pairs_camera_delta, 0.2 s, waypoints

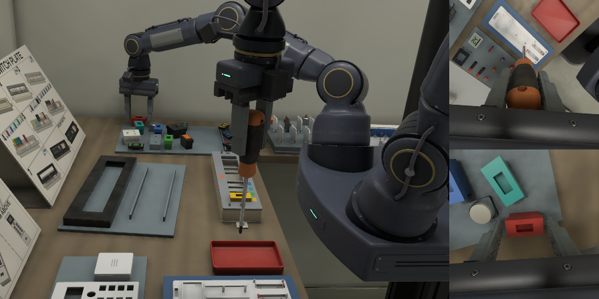R -268 -105 1467, -7 92 38, -99 -11 9, 56. L 36 -10 675, -7 92 39, 73 -22 65, 33. Base. Camera 529, 7 -92 -38

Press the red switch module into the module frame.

R: position x=+0 y=+0 z=+0 rotation rx=+0.4 ry=+0.0 rz=+0.1 grip=-40 | L: position x=+0 y=+0 z=+0 grip=-33
